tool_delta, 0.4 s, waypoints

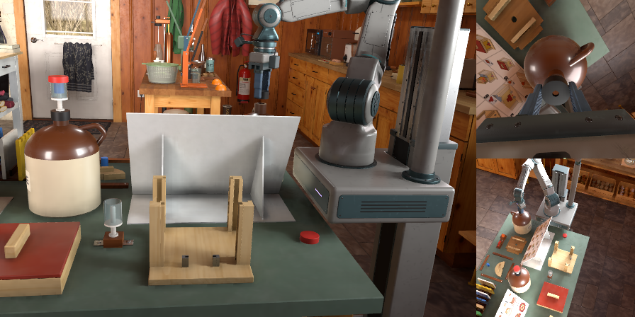R 81 208 1394, 0 100 2, 44 -1 90, 43. Base. Camera 487, 2 29 96, 100 -5 0

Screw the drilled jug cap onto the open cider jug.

R501501518500500488490
